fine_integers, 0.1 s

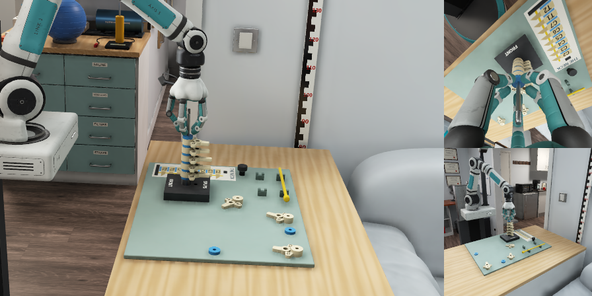R 479 187 212, 0 0 -100, 100 0 0, 29, tips 0 -21 147, 20 -7 147, 13 18 147, -14 19 147, -21 -6 147. Base. Camera 529 -1547 802, 3 94 -35, 100 -1 6
47909,18687,21171,-22204,-22171,51,2852,0,-2064,14703,2031,-653,14659,1325,1823,14684,-1390,1908,14676,-2136,-627,14729,0,0,0

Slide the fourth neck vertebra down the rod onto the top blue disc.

48022,18595,25974,-22441,-22019,-25,4445,0,-3064,14703,2931,-953,14659,1825,2623,14684,-1890,2708,14676,-2936,-927,14729,-1,0,-1
